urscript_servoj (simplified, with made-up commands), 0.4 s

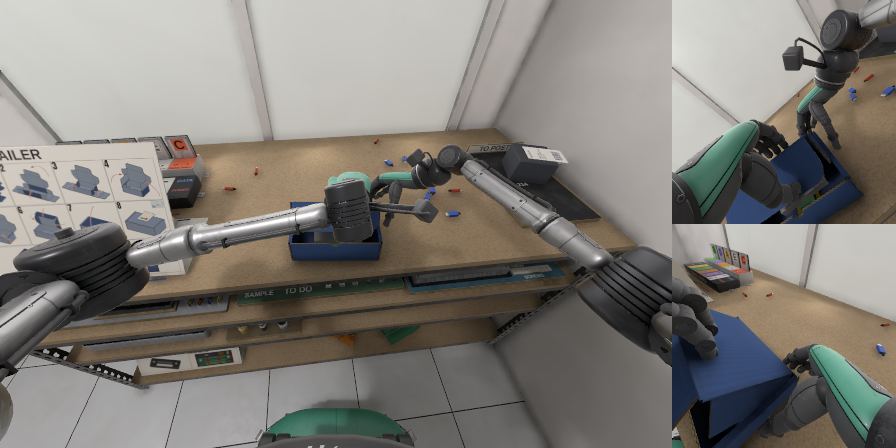R joints 60 35 -55 70 91 -59 -2, 584 -101 890, -30 42 -86, 86 50 -5, 90, tips 15 -6 125, 21 99 126, 4 99 125, -13 99 122, -28 98 106. L joints 67 22 -77 114 12 -90 76, 494 -43 975, 31 -3 -95, -95 7 -31, 52, tips 15 -13 124, 21 -80 125, 3 -79 125, -12 -80 121, -27 -82 110. Torso joints 280. Base. Head 0 42. Camera 121 0 1334, 68 0 -73, 0 -100 0
right: servoj([1.0397, 0.6029, -0.9655, 1.2156, 1.5816, -1.0221, -0.0372])
right: rq_move(16)
right: set_thumb([0.015, -0.006, 0.125])
right: set_index([0.021, 0.099, 0.126])
right: set_middle([0.004, 0.099, 0.125])
right: set_ring([-0.013, 0.099, 0.122])
right: set_little([-0.028, 0.098, 0.106])
left: servoj([1.1684, 0.3906, -1.3422, 1.9861, 0.2158, -1.5645, 1.3289])
left: rq_move(118)
left: set_thumb([0.015, -0.013, 0.124])
left: set_index([0.021, -0.080, 0.125])
left: set_middle([0.003, -0.079, 0.125])
left: set_ring([-0.012, -0.080, 0.121])
left: set_little([-0.027, -0.082, 0.110])
set_torso([0.280])
set_base([0.000, 0.000, 0.0000])
set_head([0.0011, 0.7335])

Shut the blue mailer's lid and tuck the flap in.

right: servoj([1.0385, 0.5995, -0.9652, 1.2079, 1.5828, -1.0217, -0.0412])
right: set_thumb([0.015, -0.006, 0.124])
right: set_ring([-0.012, 0.099, 0.122])
right: set_little([-0.028, 0.100, 0.105])
left: servoj([1.1445, 0.4169, -1.4499, 1.9746, -0.0229, -1.4810, 1.4304])
left: rq_move(128)
left: set_thumb([0.015, -0.016, 0.125])
left: set_index([0.021, -0.078, 0.126])
left: set_middle([0.004, -0.079, 0.125])
